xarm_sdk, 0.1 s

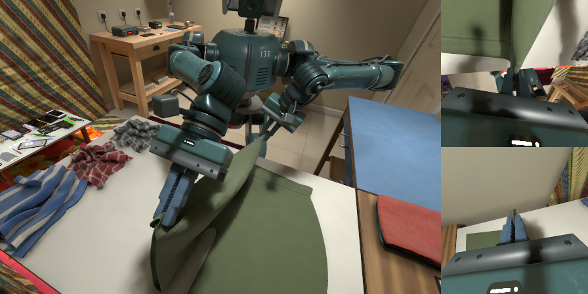R 769 -164 1007, 67 -32 -67, -43 -90 0, 5. L 414 52 914, -17 -30 -94, -47 -81 34, 8. Base. Camera 942 -101 1275, -78 3 -62, -2 100 7
right.set_servo_cartesian([769.3, -164.1, 1007.2, 179.8, -48.1, -25.1])
right.set_gripper_position(38)
left.set_servo_cartesian([413.6, 51.6, 914.0, 159.8, -0.2, -30.0])
left.set_gripper_position(65)
base.move(0.0, 0.0, 0.0)

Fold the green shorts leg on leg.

right.set_servo_cartesian([768.7, -166.0, 1007.2, 179.8, -48.2, -25.1])
right.set_gripper_position(53)
left.set_servo_cartesian([413.3, 50.7, 914.0, 159.8, -0.2, -30.1])
left.set_gripper_position(39)
base.move(0.1, -0.1, 0.0)
